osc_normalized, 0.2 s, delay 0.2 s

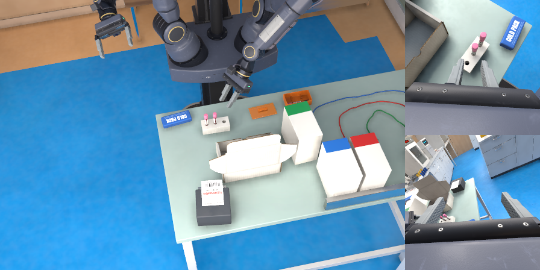R 186 -415 322, 96 7 -28, -3 -94 -34, 110. L 369 -40 130, 32 -54 -78, -87 -49 -1, 32. Base. Camera 1555 -245 1659, -57 5 -82, 17 98 -6

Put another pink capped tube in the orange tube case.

[0.000, 0.000, 0.000, 0.000, 0.000, 0.000, -1.00, 0.002, -0.005, 0.002, 0.000, 0.000, 0.000, 0.41, 0.000, 0.000, 0.000]
